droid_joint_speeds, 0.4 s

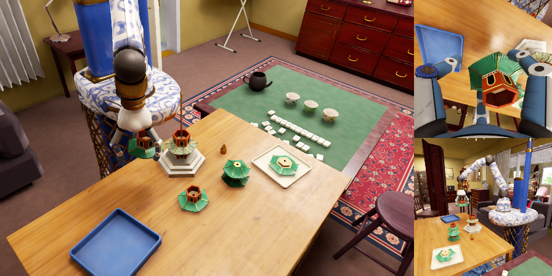R joints 31 19 -3 107 -1 53 -116, 413 -244 216, -1 -4 -100, 12 99 -4, 98, tips 0 -51 147, 54 25 147, -55 25 147. Torso joints 583. Base. Camera 930 -557 757, -49 59 -64, 73 68 5

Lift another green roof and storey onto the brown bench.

[-0.05, 0.44, -0.05, 0.20, -0.01, -0.65, 0.31, 0.42, 0.000, 0.000, 0.000, 0.000, 0.000, 0.000, 0.000, 0.000, 0.000, 0.000, 0.000, 0.000, 0.000]
